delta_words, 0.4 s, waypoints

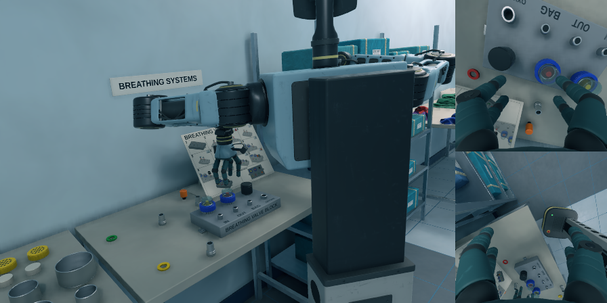R 425 231 1225, 0 100 0, 27 0 -96, 112, tips 19 -66 131, 19 66 131, -19 66 131, -19 -66 131. L -34 399 1139, 0 100 0, -52 0 -86, 75, tips 19 45 130, 19 -46 131, -19 -46 130, -19 46 130. Base. Camera 525, -2 25 97, 100 9 0

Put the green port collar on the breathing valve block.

R left 1 L left 104 down 10 near 44 ccw 34 close 38t500481480i500520480m500519480r500481480 B501500500
